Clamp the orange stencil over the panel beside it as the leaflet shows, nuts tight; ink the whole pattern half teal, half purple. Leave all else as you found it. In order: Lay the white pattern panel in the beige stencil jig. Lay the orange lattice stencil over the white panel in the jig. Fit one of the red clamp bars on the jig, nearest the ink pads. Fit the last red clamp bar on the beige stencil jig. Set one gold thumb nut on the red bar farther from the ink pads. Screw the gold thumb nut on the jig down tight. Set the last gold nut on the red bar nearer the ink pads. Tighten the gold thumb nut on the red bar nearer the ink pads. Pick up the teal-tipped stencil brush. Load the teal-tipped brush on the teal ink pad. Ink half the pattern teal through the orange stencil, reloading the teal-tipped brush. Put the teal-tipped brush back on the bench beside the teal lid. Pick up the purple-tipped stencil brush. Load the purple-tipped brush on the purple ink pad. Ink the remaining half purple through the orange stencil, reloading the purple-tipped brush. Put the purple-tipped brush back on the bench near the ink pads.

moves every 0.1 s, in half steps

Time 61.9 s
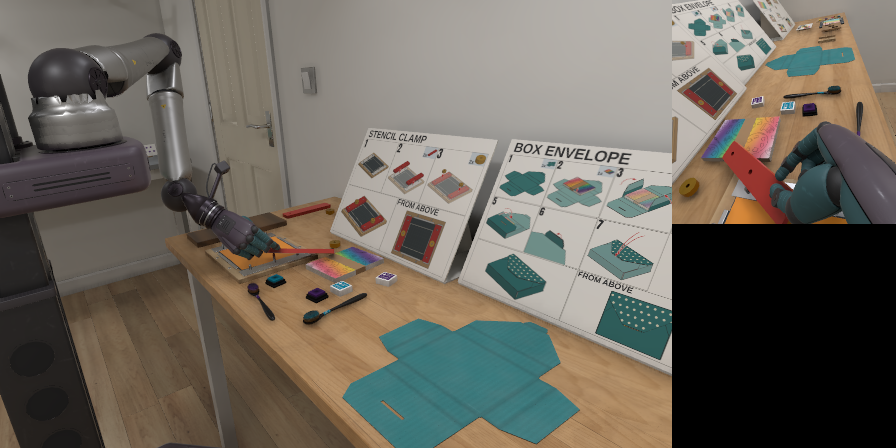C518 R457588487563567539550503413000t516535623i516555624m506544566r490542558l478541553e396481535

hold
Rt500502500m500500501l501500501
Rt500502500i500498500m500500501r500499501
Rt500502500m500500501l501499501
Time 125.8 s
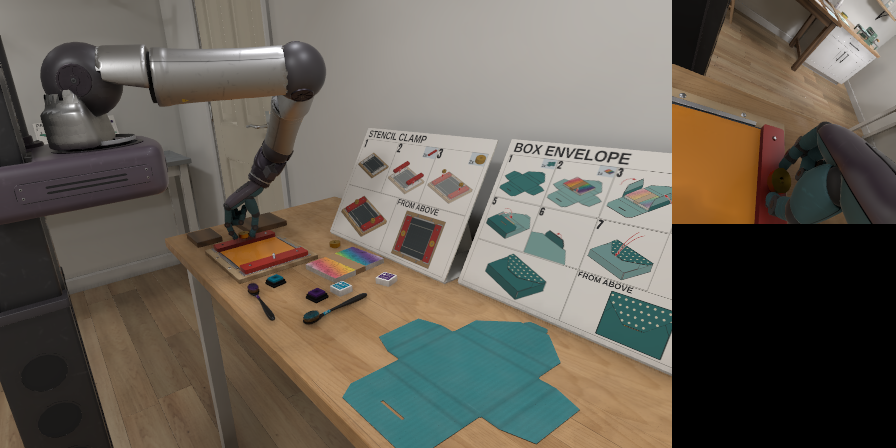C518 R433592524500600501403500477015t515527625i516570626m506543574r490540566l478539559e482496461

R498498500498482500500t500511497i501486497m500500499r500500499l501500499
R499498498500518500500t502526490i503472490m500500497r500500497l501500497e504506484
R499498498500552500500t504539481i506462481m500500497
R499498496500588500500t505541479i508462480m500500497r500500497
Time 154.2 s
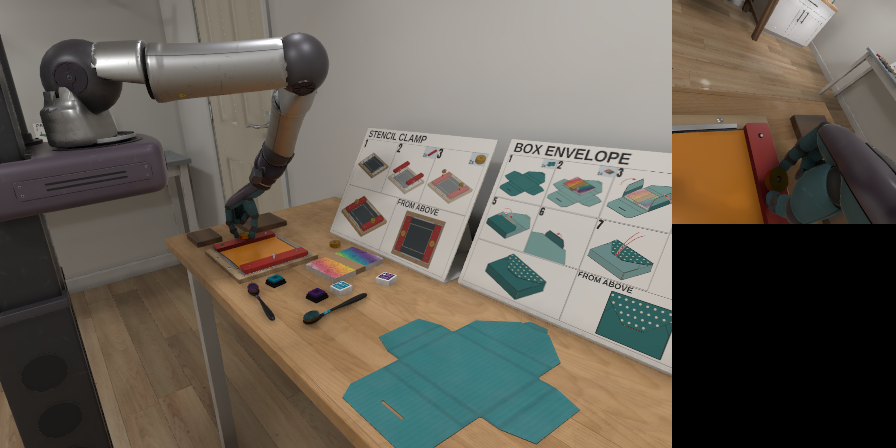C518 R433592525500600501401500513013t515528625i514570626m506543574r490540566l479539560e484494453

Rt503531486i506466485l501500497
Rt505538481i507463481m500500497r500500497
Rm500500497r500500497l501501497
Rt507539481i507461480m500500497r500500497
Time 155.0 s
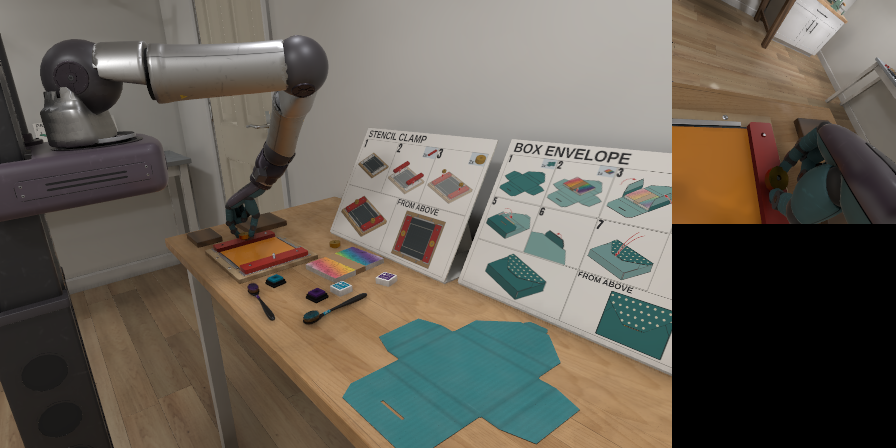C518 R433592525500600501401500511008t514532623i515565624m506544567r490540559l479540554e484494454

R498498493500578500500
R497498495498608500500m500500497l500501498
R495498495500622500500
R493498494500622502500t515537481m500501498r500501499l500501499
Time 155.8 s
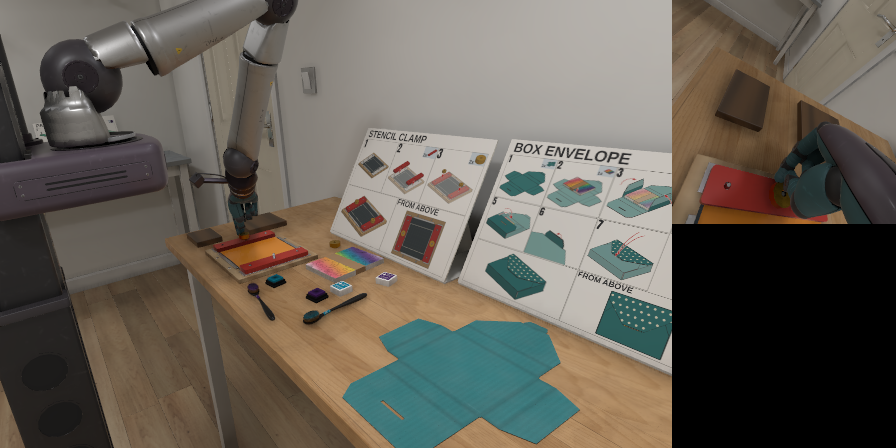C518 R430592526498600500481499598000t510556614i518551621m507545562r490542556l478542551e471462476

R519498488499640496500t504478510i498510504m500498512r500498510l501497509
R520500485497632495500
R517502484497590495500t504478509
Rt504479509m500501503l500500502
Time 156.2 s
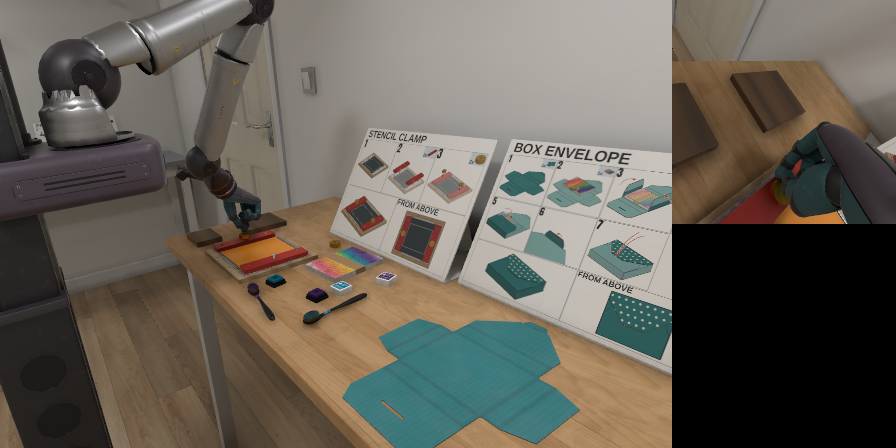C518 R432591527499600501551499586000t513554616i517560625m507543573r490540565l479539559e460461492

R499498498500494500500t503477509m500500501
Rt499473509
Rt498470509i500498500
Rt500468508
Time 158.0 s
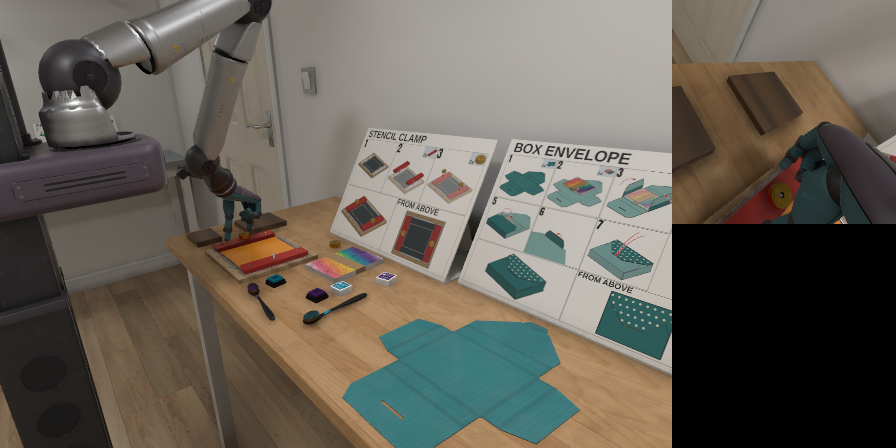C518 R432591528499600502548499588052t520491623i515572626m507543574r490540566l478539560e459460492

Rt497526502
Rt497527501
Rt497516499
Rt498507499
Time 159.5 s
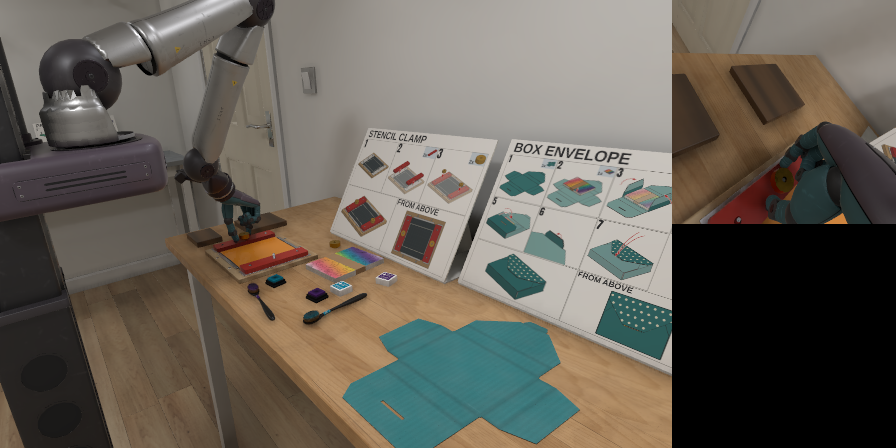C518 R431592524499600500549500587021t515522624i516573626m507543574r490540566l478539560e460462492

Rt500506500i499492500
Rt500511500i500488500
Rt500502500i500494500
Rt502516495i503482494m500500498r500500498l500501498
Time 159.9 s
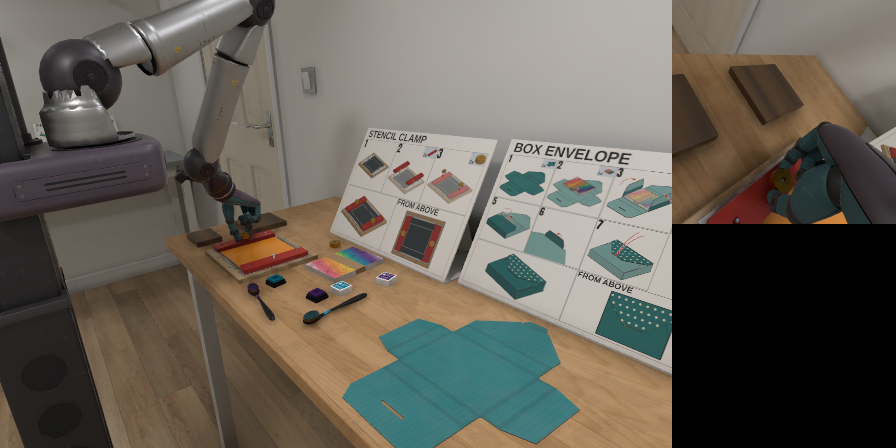C518 R432592524499600501549500587013t515529624i515569626m507543574r490540566l478539560e460462492

Rt504529487i506468486m500500497r500500497l501500497
Rt505538481i507460479m500500497l501501497
Rt504535482m500500497r500500497l501501497
Rt503536481i508459479m500500497r500500497
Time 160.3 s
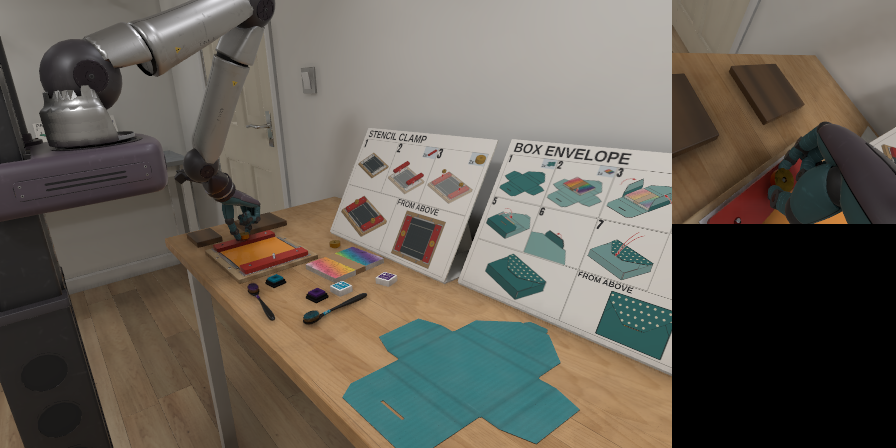C518 R432592524499600501549500587007t517533623i515567625m507543571r490540563l479540556e460462492

Rm500500497l500500498
Ri507459479m500500497r500501497l500500498
Rm500500497l500500498
hold
R500502494498502501500m500500497r500501497l500501498
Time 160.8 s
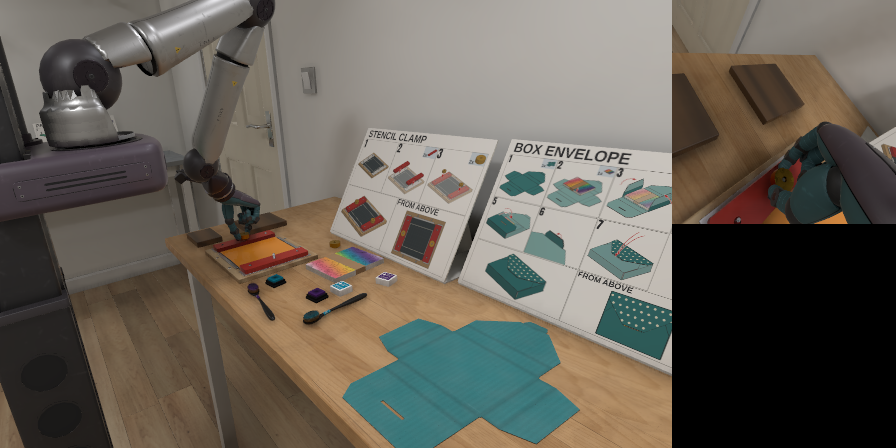C518 R431592524499600501549500587007t517534623i516568625m507543566r490541559l478540553e460462492

R500502494498508501500
R500502494498516501500
R500502494498522500500m500501499r500501499l500501499
R500502494498524500500
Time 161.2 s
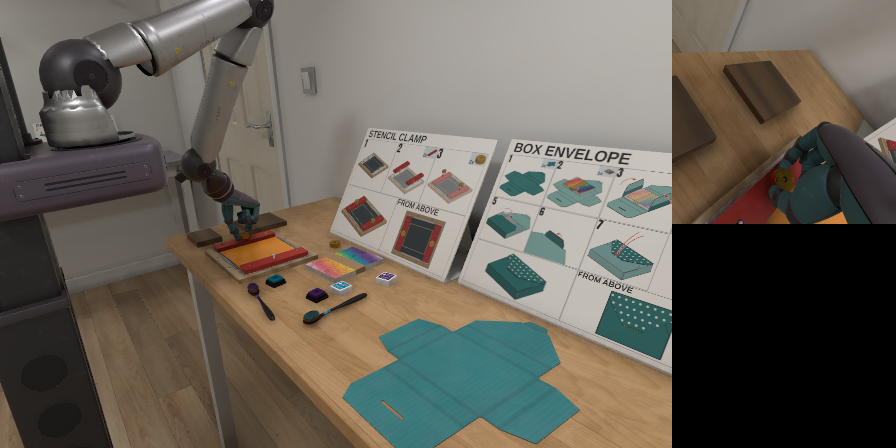C518 R431592524499600500555500583007t515534623i516568625m507544564r490542556l478541551e459463493

R500502494498524500500
R500502492498522501500
R500502492498518501500
R502502492498514501500
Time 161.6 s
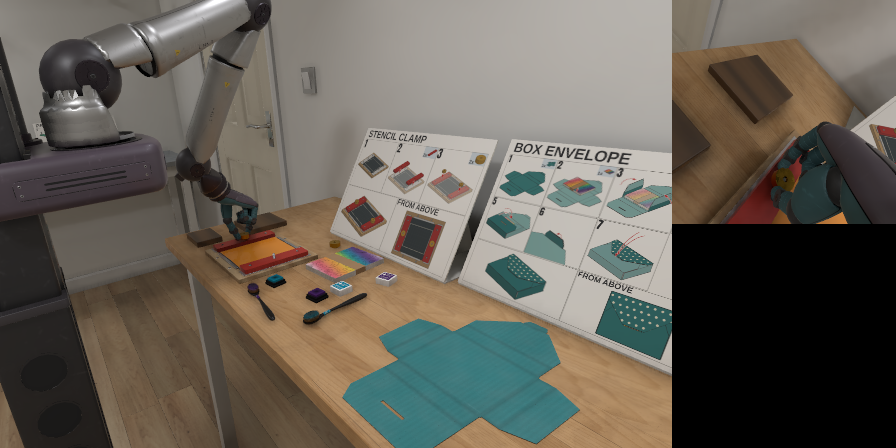C518 R431592524499600500565500576007t513534623i517568625m507544563r490542556l478542551e458463495

R502502492498510500500
R502502490498510500500
R502502490498510500500t509535482m500501499
R502502490498510500500e504504501
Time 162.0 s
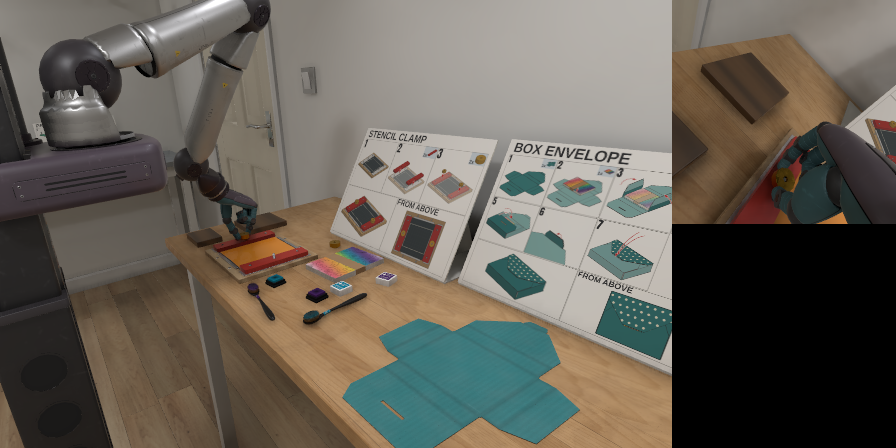C518 R431592524499600501569500572007t512534623i517568625m507544563r490542556l478542551e457464496

R502502490498510500500
R502502490498510501500
R502502490498510501500
R502502490498510501500
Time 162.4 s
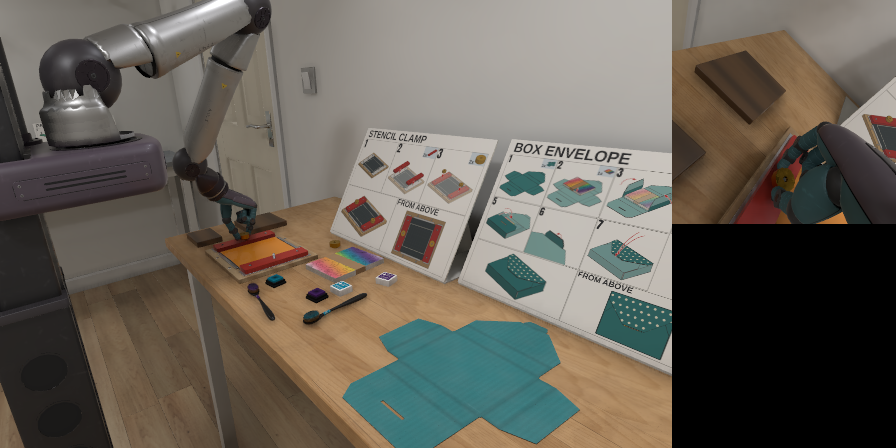C518 R431592524499600501572500569007t512534623i518567625m507545562r490542556l478542551e457465496

R502502490498510500500
R502502490498510500500t510535481
R502502490498510500500
R503502488498510500500
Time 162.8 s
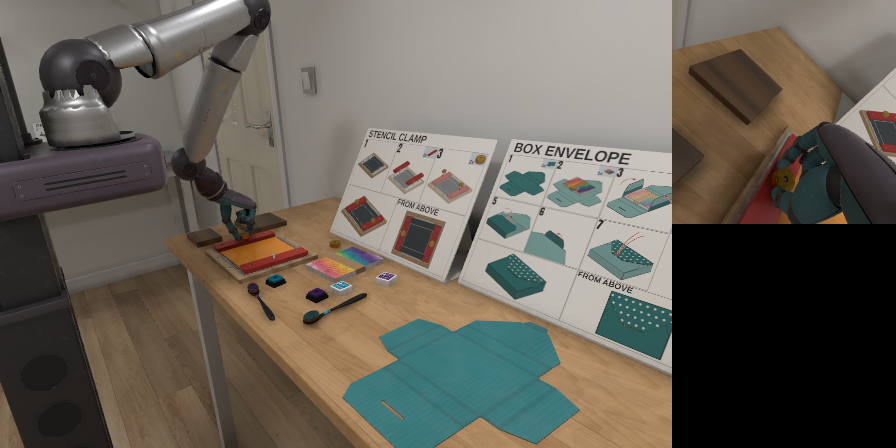C518 R431592524499600501575500566007t512534623i518567625m507545562r490542556l478542551e457465497

R503502488498510500500t511535481
R503502488498510501500
R503502488498510501500t512535481
R503502488498512501500
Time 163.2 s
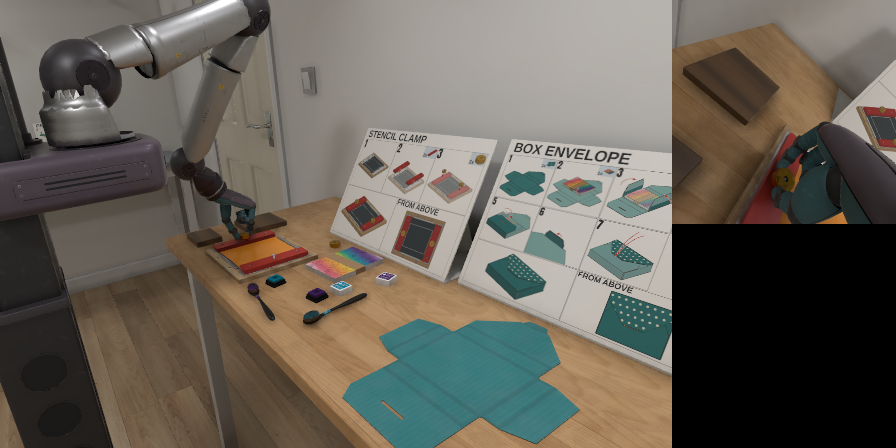C518 R431592524499600501578500563007t512534623i518567625m507545562r490542556l478542551e457465497

R503502488498512500500
R499498498500498500500
Rt513536481i505459479
Rt506531483
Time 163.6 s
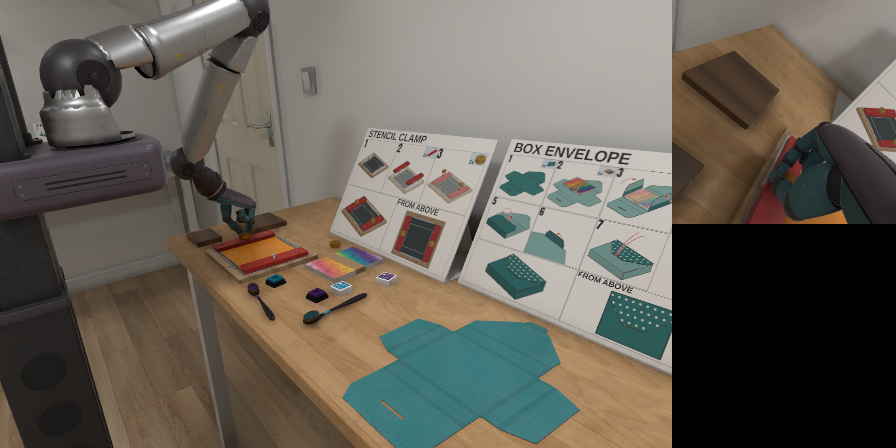C518 R431592526499600502578499563000t525555614i517559623m507545562r490542556l478542551e456465497

R496500483t496514493i506465480
Rt494508497
Rt496507497i507468482r500501500
R494498482t494499501i505475488m500500502r500500502l500499501
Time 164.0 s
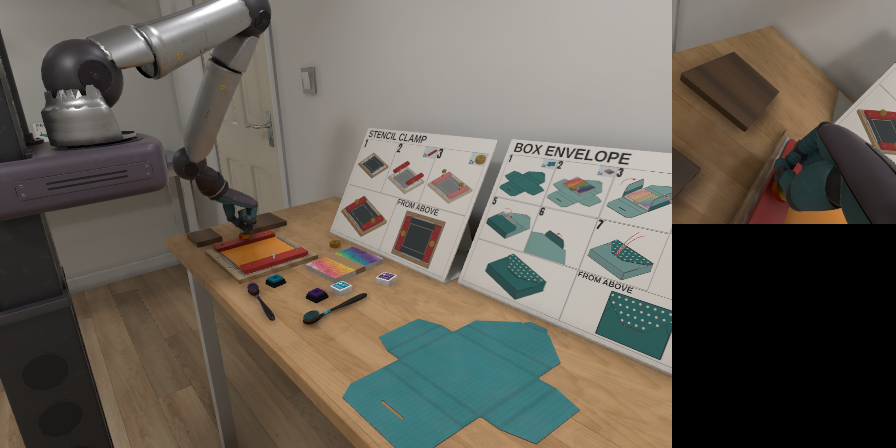C518 R432592527499600502578499563000t526560613i516557623m507545562r490543556l478542551e457465497

R496498484t492480509i501494498m500499507r500499504l501499503
R497492487t491463511i499514503m499500507r500499506l501498507
R497486489t490462510i498517502m499499509r500499504l501499504
R499480489t490466507i498517502
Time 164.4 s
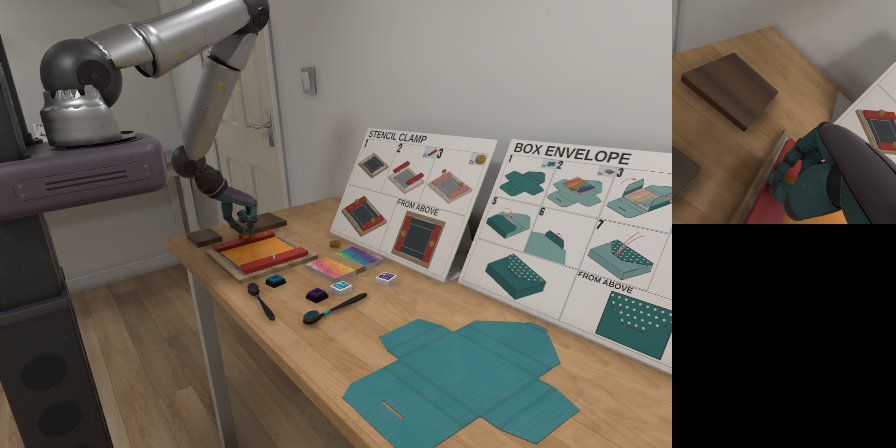C518 R431591526499600501578500563003t522538621i515568626m506544570r490542562l479540556e456463497

R501480494t490473503i499507500m500499504r500500502l500500502
R500480498500496500500t497492500i500501500
R500484494500492500500t500501500i500498500r500500502
R499490487498490500500r500500502l500500501
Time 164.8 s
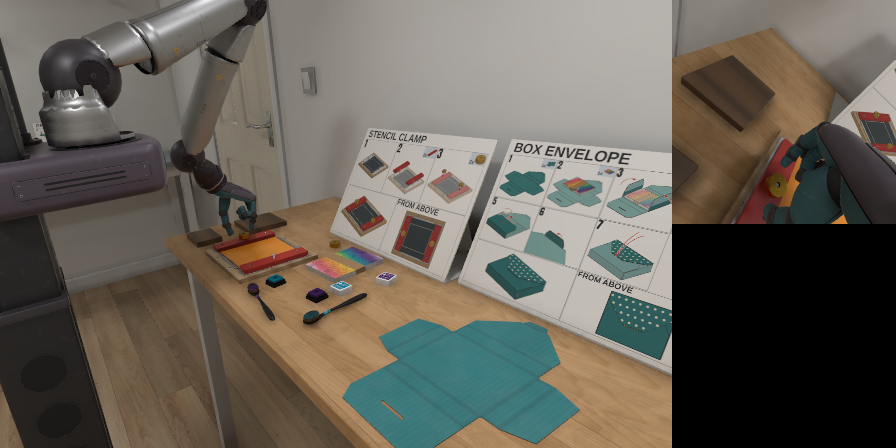C518 R431588525499600501577501564028t514516624i515575626m506543574r490541564l478540558e456460495

R501494486498488500500t501504500
R501496486498488500500r500499501
R501496486498486500500r500499501l501499501
R501496488500488498500
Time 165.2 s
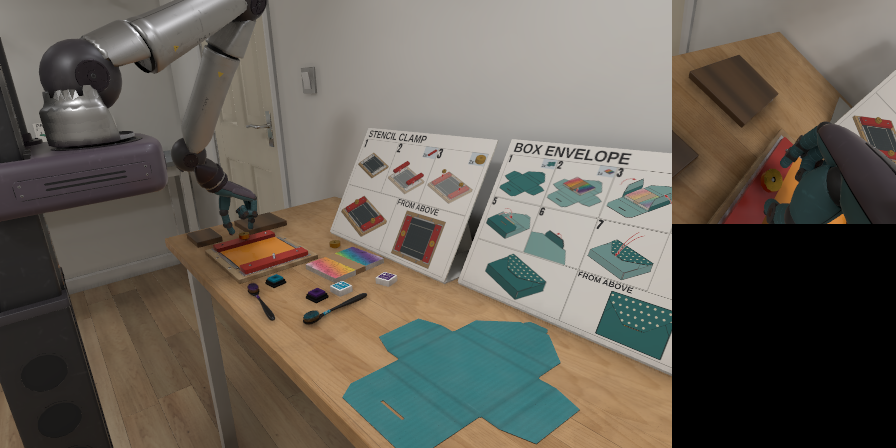C518 R432587523499600499572501570024t515520624i515575626m506543574r490541565l478540559e456458494

R501498490500492500500
R500498494500496500500
hold
hold
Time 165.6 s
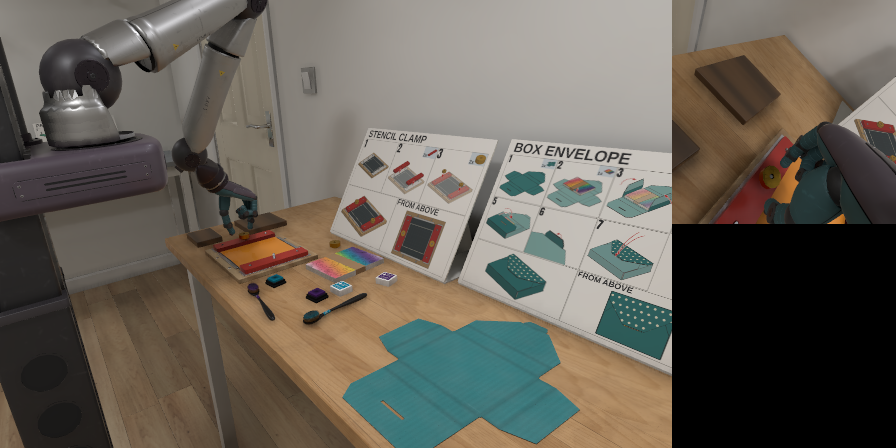C518 R432587522499600499569501572024t515520624i515575626m506543574r490540566l479539560e457458493

hold
R501502502i500499500
R504506507500498498500
R506514510
R504520507502498499500
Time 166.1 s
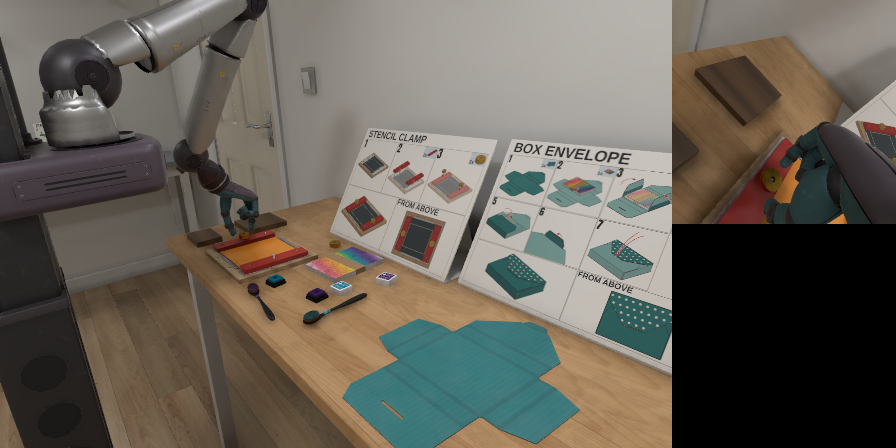C518 R432588523500600499568501573024t515520624i515574626m506543574r490540566l479539560e457459494

R503522505
R502520500
hold
R500506498
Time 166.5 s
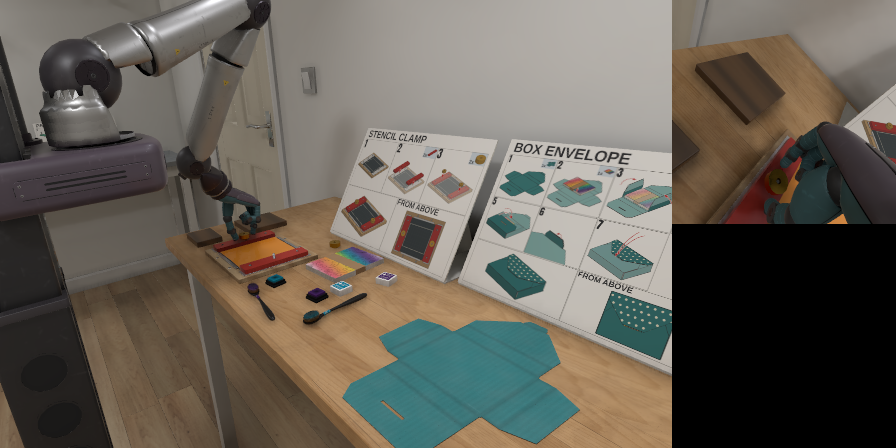C518 R433592524500600500568500573024t515520624i515574626m506543574r490540566l479539560e457463495

hold
Rt500505501i500491500
Rt500511501
R499498498t500511500i500490499
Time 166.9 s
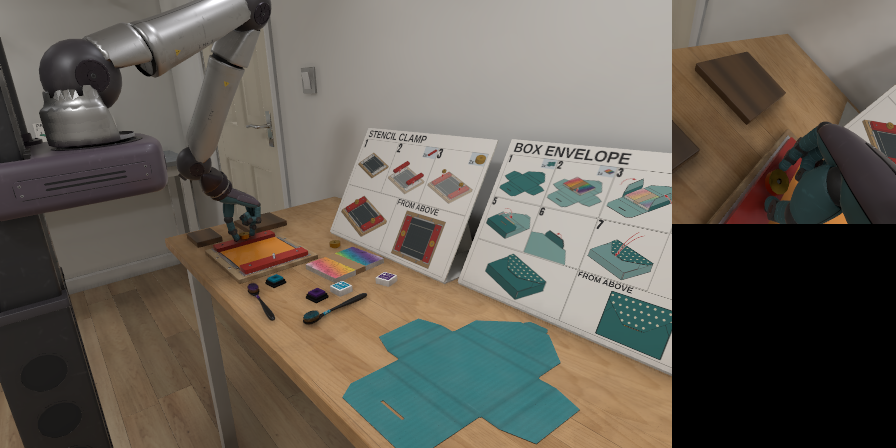C518 R433592524500600500568500573016t515524625i515568627m506543574r490540566l479539560e457463495

Rt501505499i501490499
Rt501517494i503478493m500500498r500500498l500501498
Rt504532487i507464483m500500497r500500497l500500497
Rt505539482i509460477m500500497
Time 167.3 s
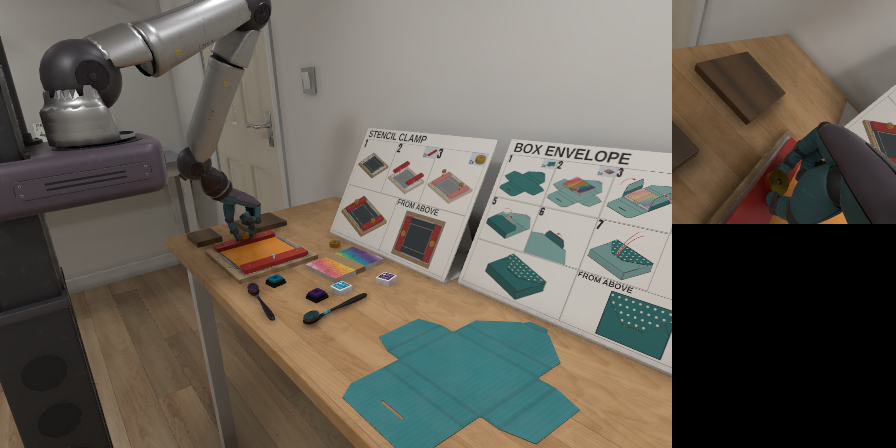C518 R433592524500600500568500573011t515527624i515563626m506543571r490540563l479539557e457463495

Rt504537483i508462479m500500497r500500497l501500497
Rt504538482i508461479m500500497r500500497
Rt504536484i508463481m500500497l501501498
Rt503534486i507464483m500500497r500500497l500500498
Rt503531488i507467485m500500497l500500498
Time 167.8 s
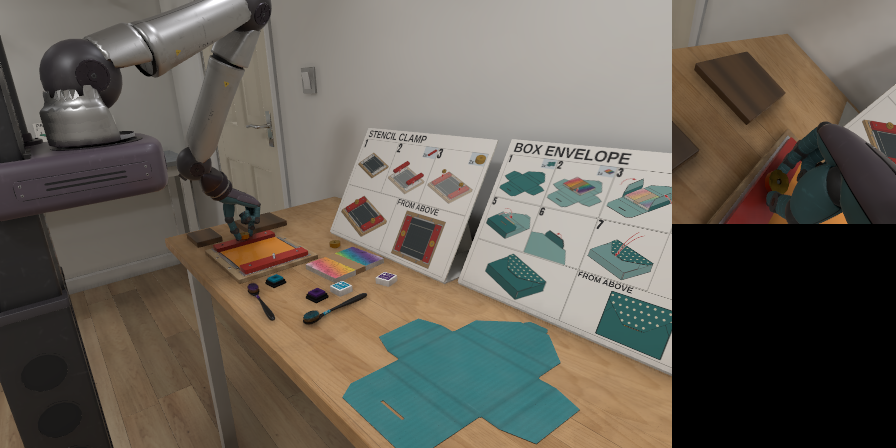C518 R433592524500600500568500573011t515528624i515563626m506544568r490540561l479540555e457463495

Rt502526491i505471488m500500497r500501497l500500498
R499498498500508500500t502522493i505474490m500500497l500501498
R499498498500516500500t501520494i504476491m500500497r499501498
R499498498500520500500t501518495i502477492m500501498r499501498e499506506
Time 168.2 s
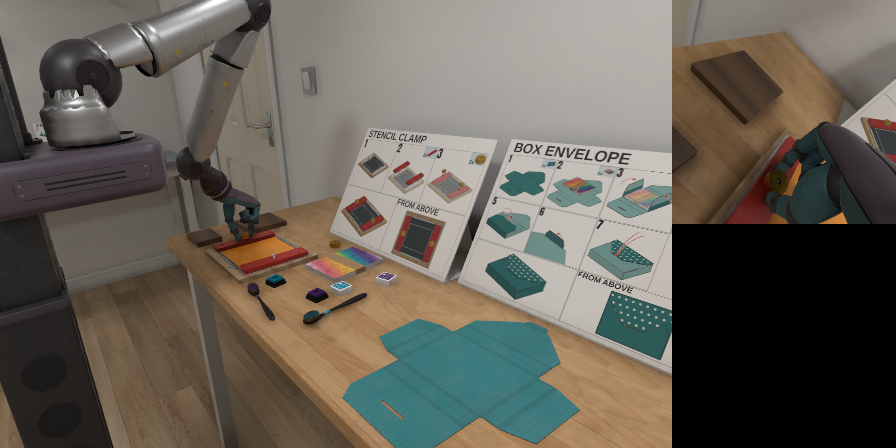C518 R433592524500600500571500570011t515528624i517564626m506544564r490541557l479540552e457463496

R497498497500522500500t501519494l500501499
R499498496500524500500t503522493i504475491r500501499
R499498496500524500500t504522493r500502499
R499498496500524500500t506523493i505474490
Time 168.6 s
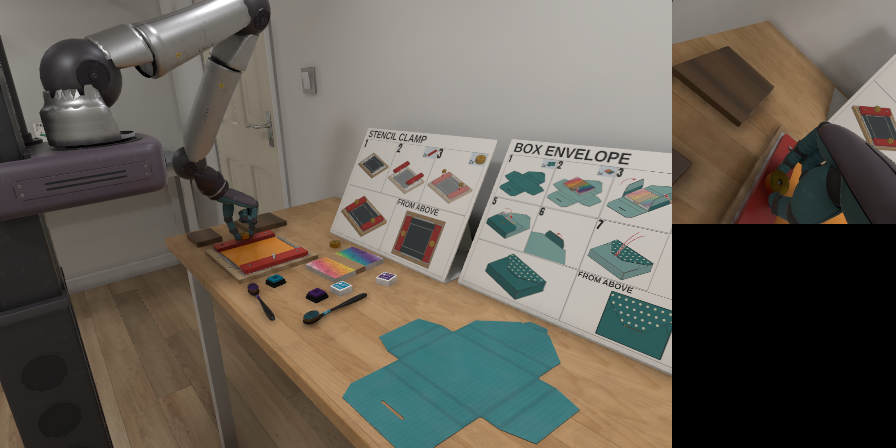C518 R433592524500600500580500560011t512528624i515564626m506545563r490542556l478541551e456465497

R499498496500524500500
R499498496500524500500
R496498499500522500500i496474489
R496498501500522502500
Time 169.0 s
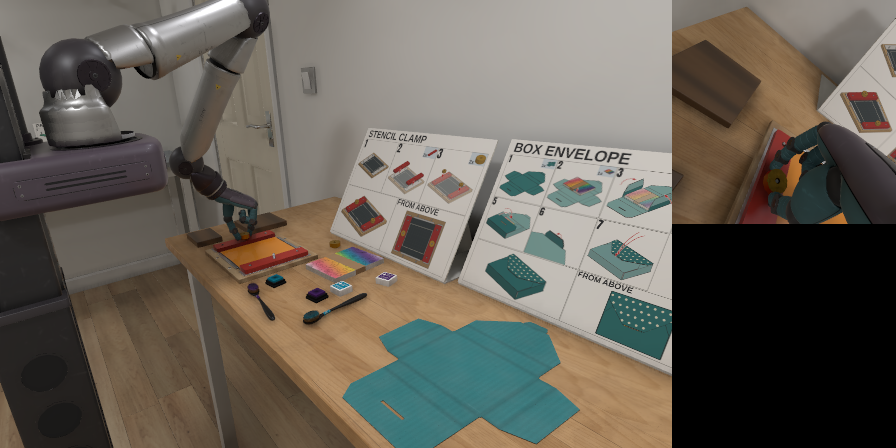C518 R433592524501600500588499548010t513528624i526562627m506545563r490543556l478541551e456466499

R496498501500522502500t508522493
R498498500500524500500t510521493
R496498499500524500500t512520494
R496498499500524500500i494476489
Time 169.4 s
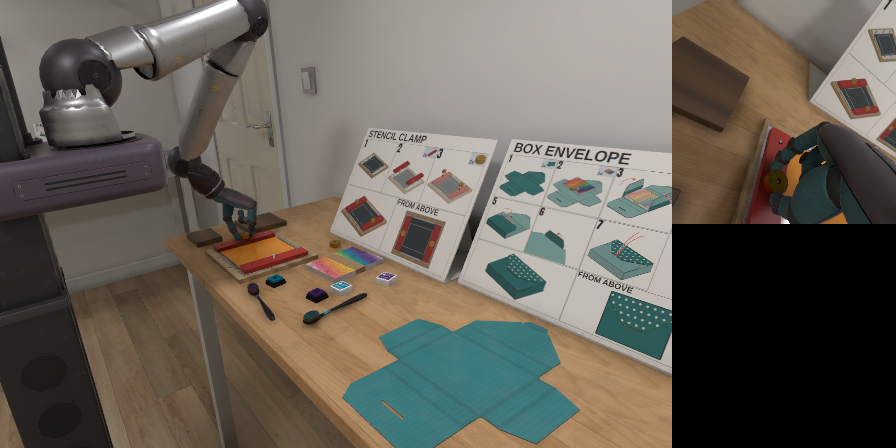C518 R433592524500600500593500536010t512529624i525562627m506545563r490543556l478541551e455467500

R498498500500522500500t513519494i494476490e504512501
R498498500500524500500
R499498498500524500500t514520494
R497498495500524500500i502478492
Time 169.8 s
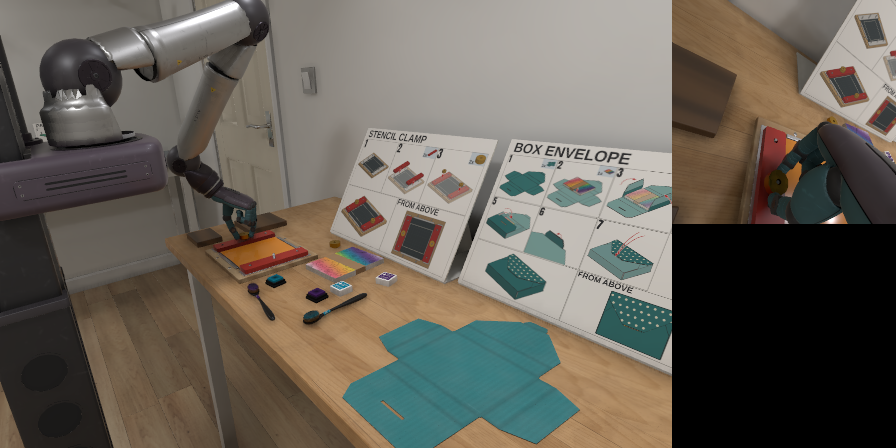C518 R433592524501600499597500523012t514527624i515563626m506545563r490543556l478541551e455469500

R496498501502524500500t511520494i503480493
R495498503502524500500
R497498503502524500500t510519494
R497498503502524500500i503480493
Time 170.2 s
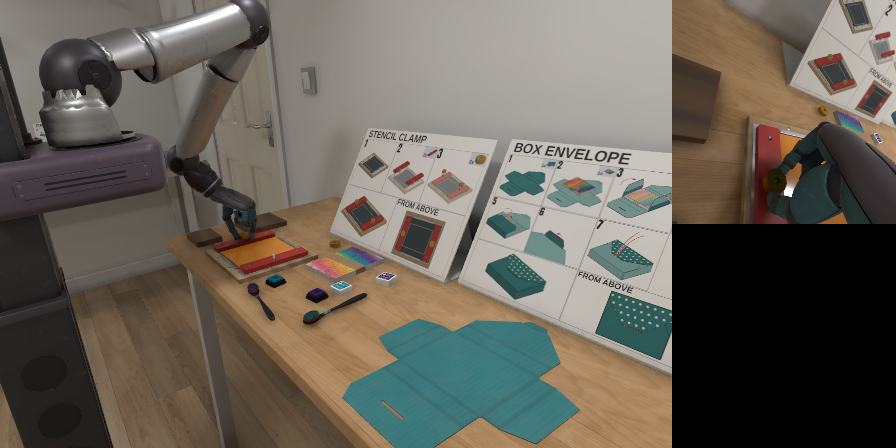C518 R433592523500600499600500509011t515528624i515563626m506545563r490543556l478541551e455471501

R497498505502524500500t510521493i503479492
R498498508502524500500t510522492i504477491
R498498508502524500500t510525491i505475490
R498498508502526500500t510527490i505473488
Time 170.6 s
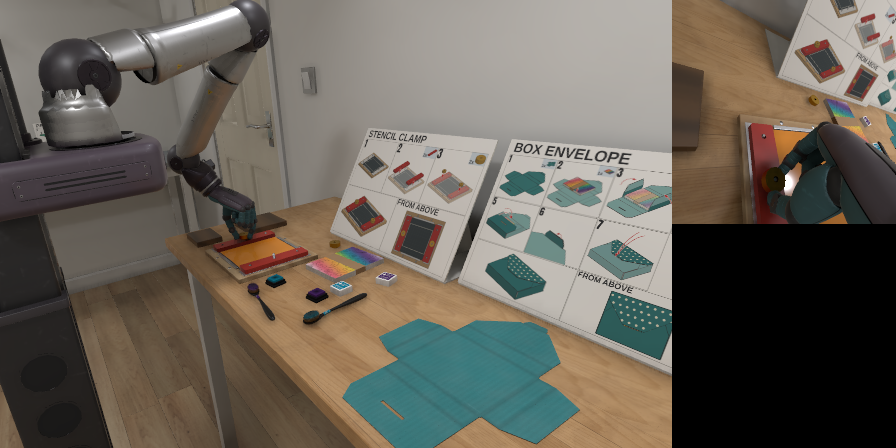C518 R433592523500600499600500495010t515529624i516562626m506545563r490543556l478541551e455472501

R499498510502524500500i504472488
R499498514502524500500t510525491i501471487
R499496512502524500500t513524491i503473489
R499496510502524500500i504475490
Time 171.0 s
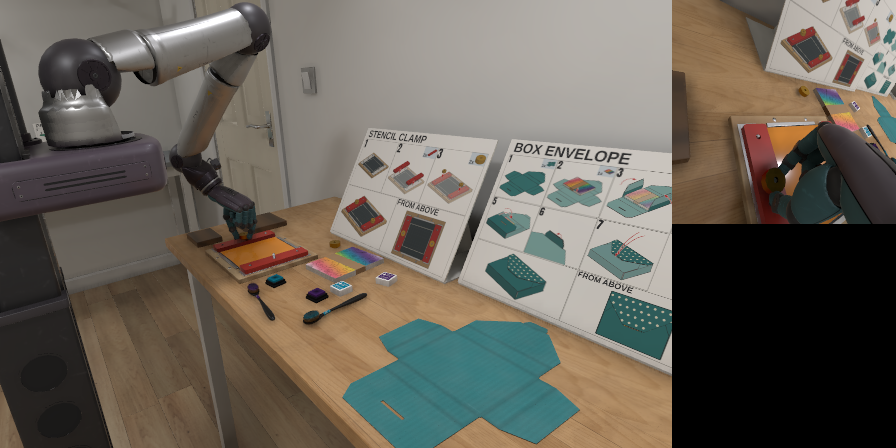C518 R433592523500600499598500481009t513529624i515562626m506545563r490543556l478541551e455473501

R500498508502524500500t514523492i504476491
R500498506502524499500t512522492i504477491
R500498506502524499500t512520493i504478492
R500498506502524499500t511519494i504479493
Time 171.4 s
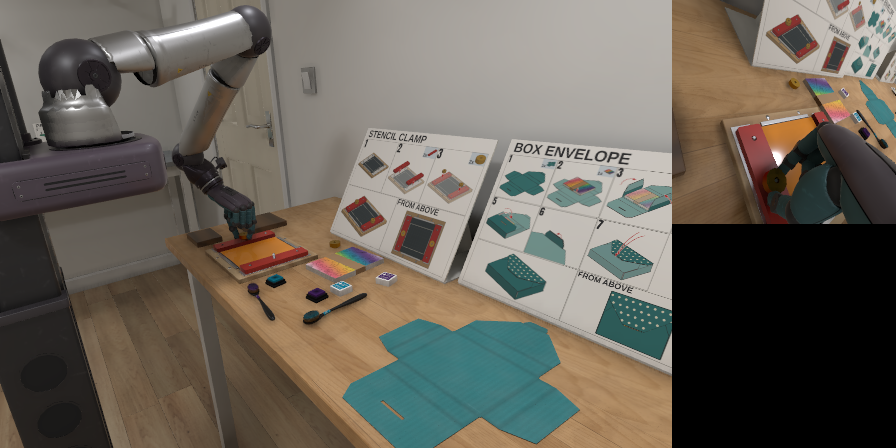C518 R433592523500600499595500468011t514528624i515563626m506545563r490543556l478541551e456475502

R500498506502526500500t511519494
R500498506502526500500
R500498506502526500500t511518494i502479492
R500498506502524500500t511518495
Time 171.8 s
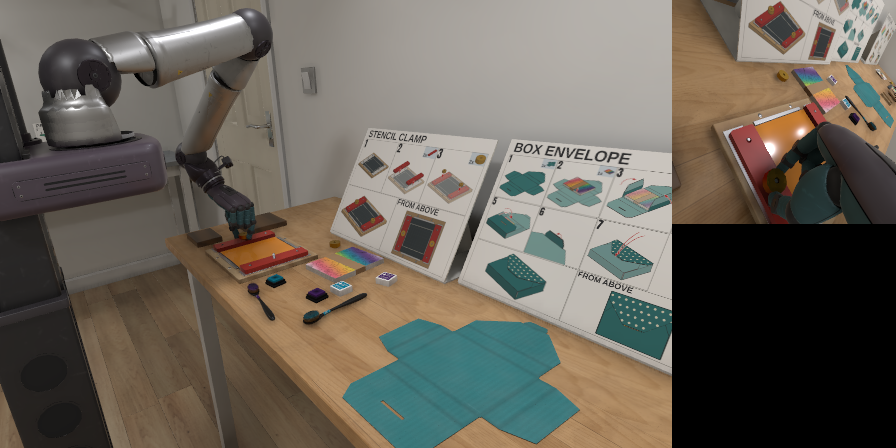C518 R433592523500600499589500455011t513528624i517563627m506545563r490543556l478541551e456476501

R501498504502524500500t511517495
R503498505502524500500t512519494e507516496
R504498507502524499500t512521493i504477491
R504496507502518499500t512524492i504475490
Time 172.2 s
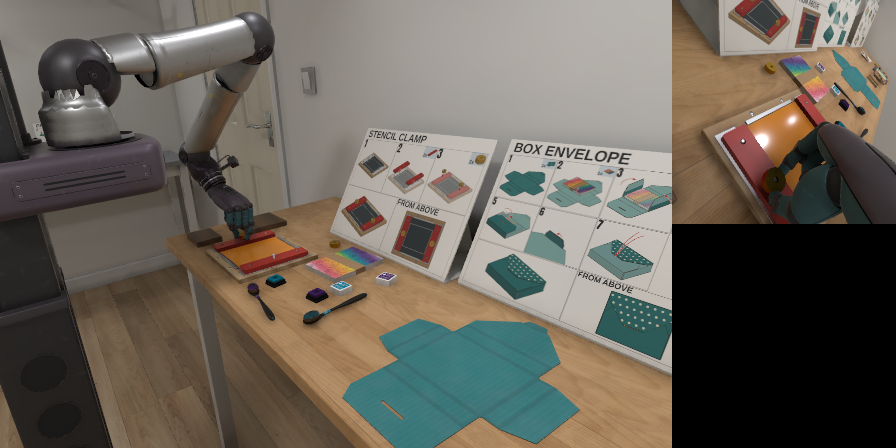C518 R432592523500600499583500444009t513529624i515562626m506545563r490543556l478541551e457478501

Rt513526491i505473489
Rt513526490i505472488
Rt513524491
Rt513523492i505475490
R500500498500500500500t513521492i504476490
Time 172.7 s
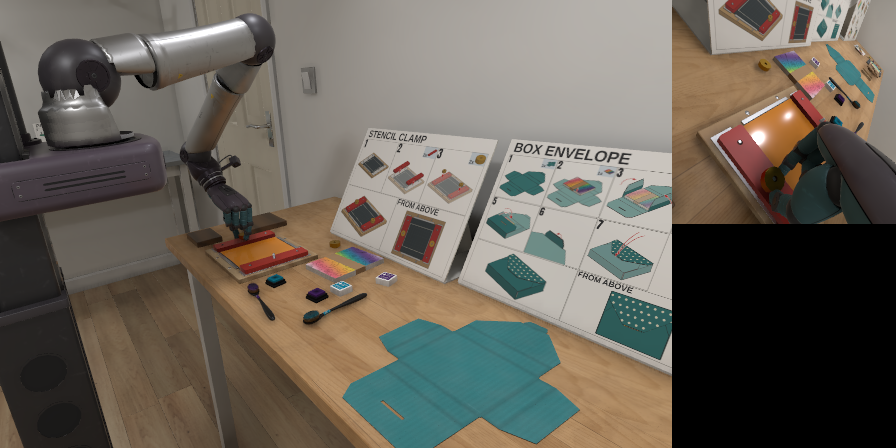C518 R432592523500600499580500440008t513530624i515562626m506545563r490543556l478541551e457479501

Ri504476491
hold
Rt509521493i504479492
hold
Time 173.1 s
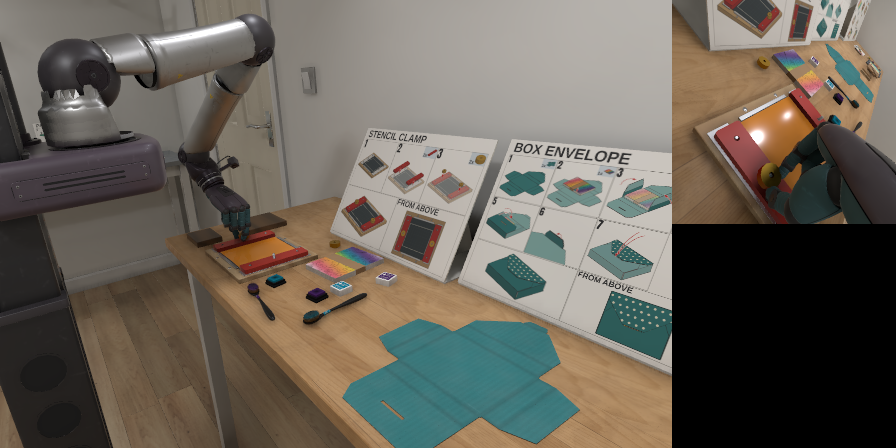C518 R431592521499600498581500441005t519532624i516558625m506545563r490543556l478541551e457479501

Rt506520493
Rt504515495i502485494
Rt501505498i500495498
Rt501499500i500501500
R509498506t501497500i500503500
Rt502495500i500504500
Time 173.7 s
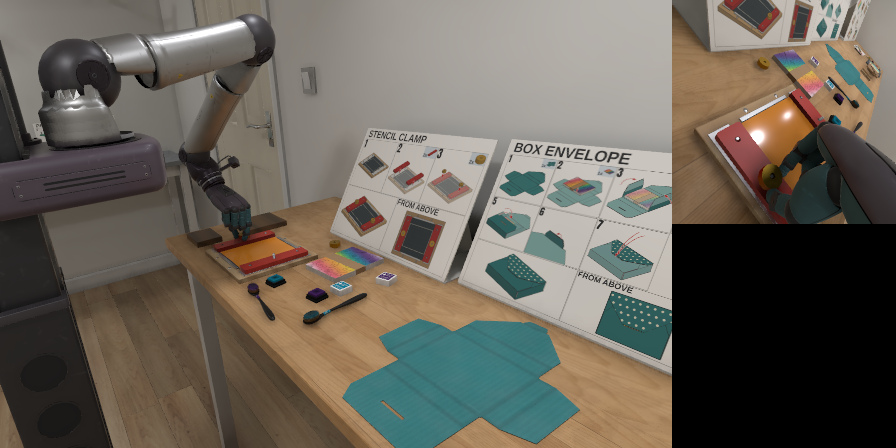C518 R431592522499600499580500441009t517529624i515561626m506545563r490543556l478541551e457479501

Rt501489500i500512499m500500502r500498504l500500503
Rt499489500i500512499m500499507l500499503
Rt498494501i500509500m500499505r500498507l501498506
Rt498500500i500502500m500500506r500500504l500499503
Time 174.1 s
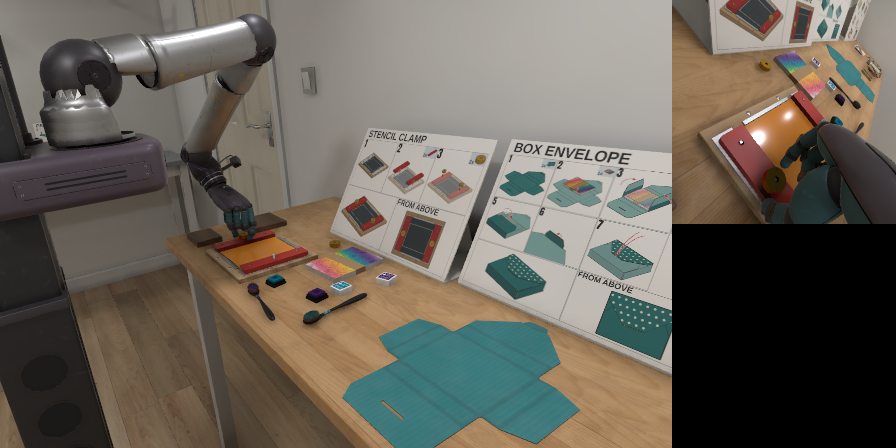C518 R432592523500600499580500440026t517518624i515574625m506544568r490541560l478540555e458479501

Rt499503500i500498500m500500505r500500504l500500503
Rt499503500i500498500m500500505r500500502l500500502
Rr500500502
Rr500500502
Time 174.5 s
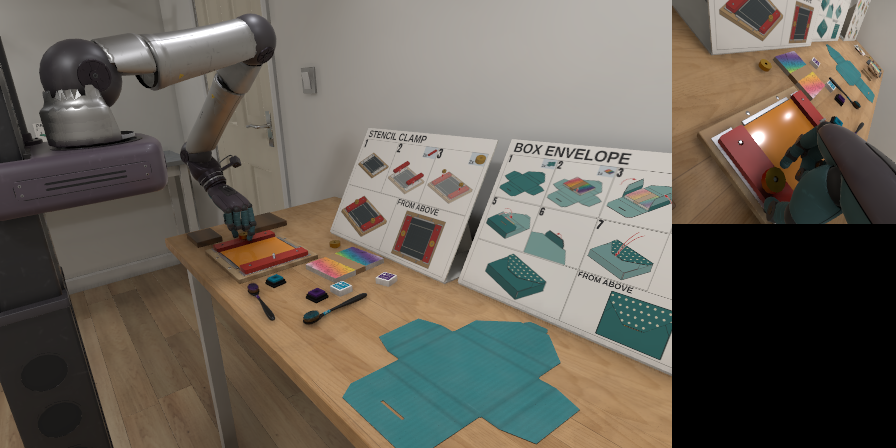C518 R432592523500600499580500440022t515521624i515573625m506544574r490541565l478540558e457479501

Rl501500501
R500498500500498500500r500499501
R506496508502490499500
R512496517504480499500
R511496515504482499500l500499501
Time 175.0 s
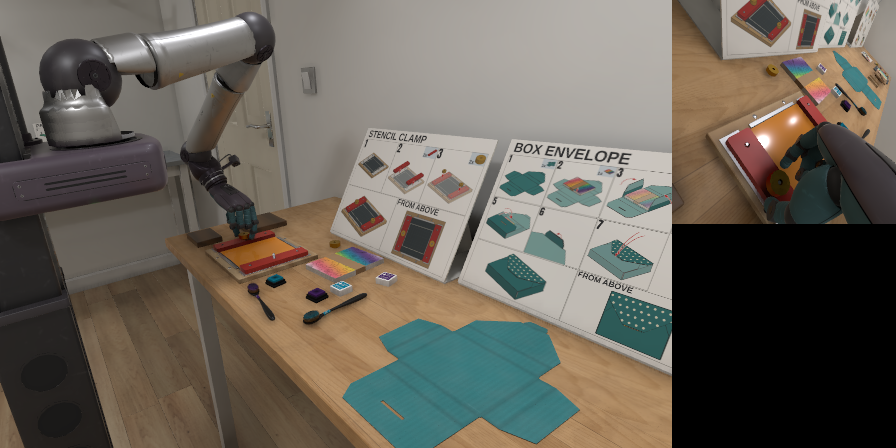C518 R433592525500600500584500446022t515521624i515573625m506544574r490540566l479540559e457478501

hold
R502498500500496500500
Rt500506500i500495500
Rt500512500i500489500
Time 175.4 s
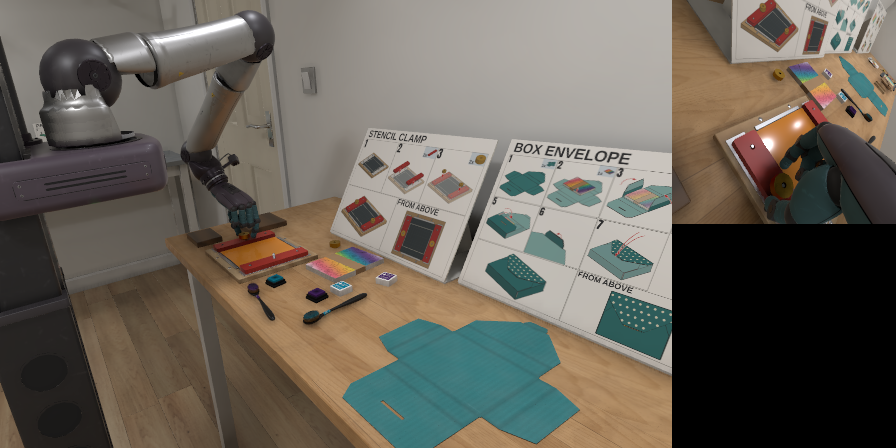C518 R434592526500600501586500449018t515524624i515570625m506544574r490540566l479539560e457477501

Ri500489500
Rt500504499i500496499
Rt501516494i502487495m500500498r500500498l500501498
Rt503529487i505474488m500500497r500500497l501500497
Rt504536483i506468484l501500497
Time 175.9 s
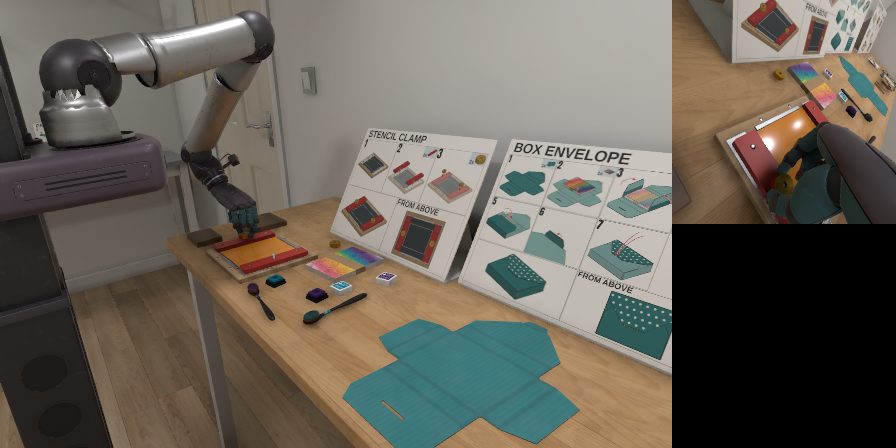C518 R434592526500600501586500449007t516530623i518561624m507544572r490540564l479539558e457477501

Rt504538481i504468482m500500497r500500497l501501497
Rt502532483i501476485m500500497r500500497l501501497
Rt500527486i503476486m500500497
Rt501527485i505475485m500500497r500500497l500500498
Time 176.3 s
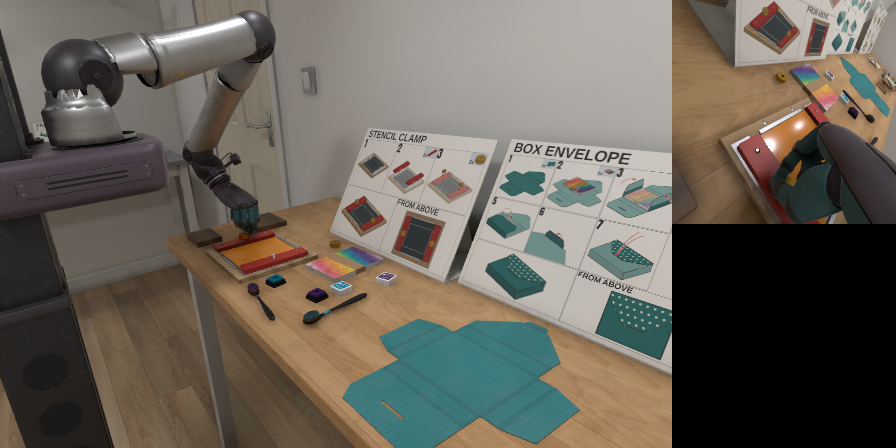C518 R435592527501600502586500449000t520543620i518551620m507544569r490540561l479540555e457477501

Rt495490505i497510505m500500506r500500505l499499505
Rt496498502i498506503m500500506
Rt498512496i501492497m500500503r500501503l500500502
R499498498500500500500t499518492i503483492m500500497r500500497l501501497
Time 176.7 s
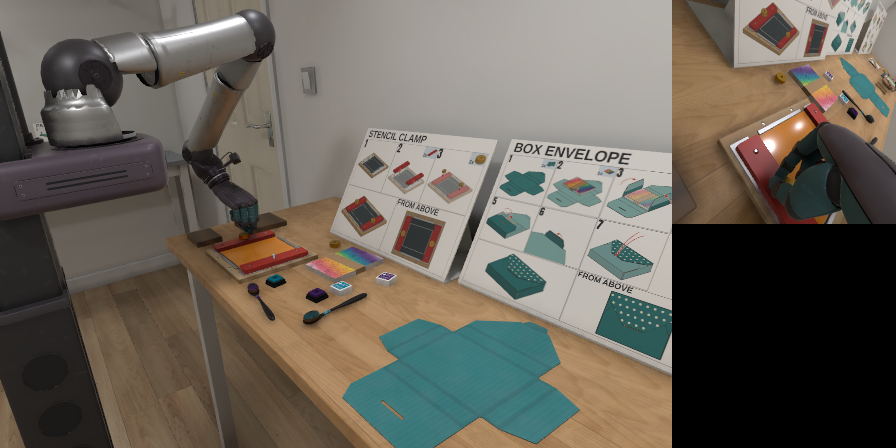C518 R435591527501600502586500449000t520543621i517554623m507544573r490540565l478539559e457476501

Rt498517492r500500497l501501497
Rt498511495m500500497r500500497l501501498
Rt497510495m500500497r500500497l500501498
R497500495m500500497
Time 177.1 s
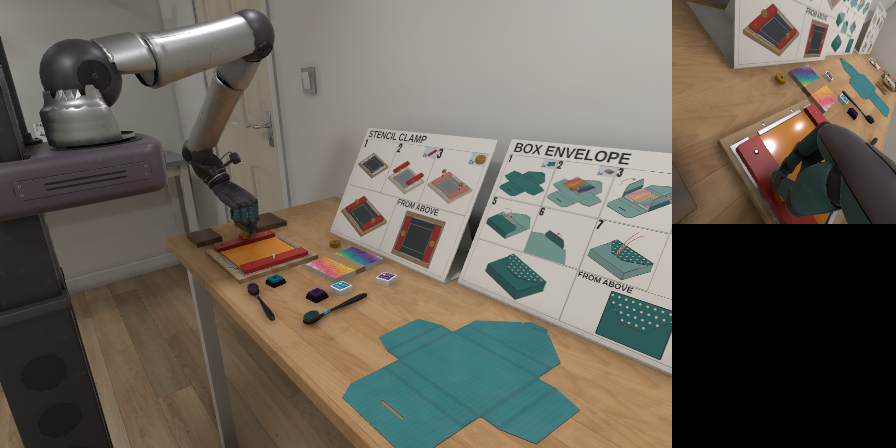C518 R435591527501600502586500449000t521548620i517554623m507544569r491540561l479540555e457476501

R500498498500500500500m500500497r500500497l500500498
Rm500500497l500501498
Rt496510494i503484492m500500497r499501498
Rt497509494m500500497l500501498
